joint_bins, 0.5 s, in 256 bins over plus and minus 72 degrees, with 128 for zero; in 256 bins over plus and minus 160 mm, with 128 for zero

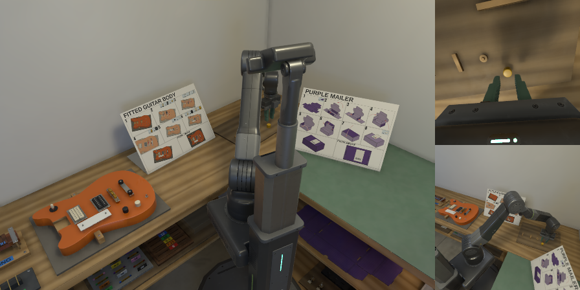R joints 34 49 66 0 64 -48, 520 -385 927, 0 0 -100, 25 -97 0, 29. Torso joints 453. Base. Camera -783 451 1869, 75 -31 -59, -40 -91 -4

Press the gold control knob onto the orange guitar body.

128 131 130 128 124 128 67 128 128 128 128
